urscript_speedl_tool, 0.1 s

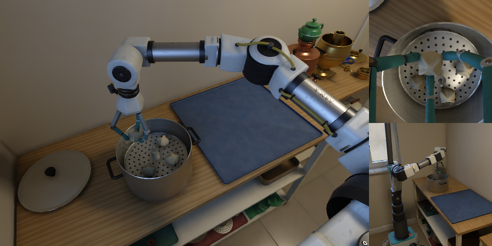R -197 598 512, -12 99 4, 92 9 39, 40, tips 0 -26 199, 23 13 199, -23 13 199. Base. Camera 799, -3 72 69, 100 4 0

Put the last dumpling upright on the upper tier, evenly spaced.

speedl(in_tool([-0.009, 0.015, 0.185, 0.00, 0.00, 0.00]), a=5)
rq_move(219)
set_thumb([0.000, 0.000, 0.000])
set_index([0.000, 0.000, 0.000])
set_middle([0.000, 0.000, 0.000])
set_base([0.000, 0.000, 0.00])
